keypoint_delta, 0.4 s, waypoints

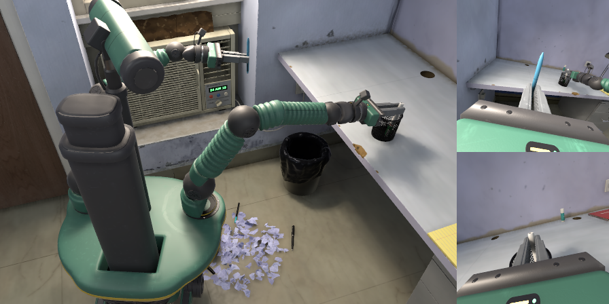R 562 833 1111, 95 14 27, 27 0 -96, 13. L 52 778 1361, 98 18 10, 10 0 -99, 8. Camera 1628, -1 68 74, 100 1 0

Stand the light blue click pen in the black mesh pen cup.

R501499498492504522504504484 L500500500500499508501499492
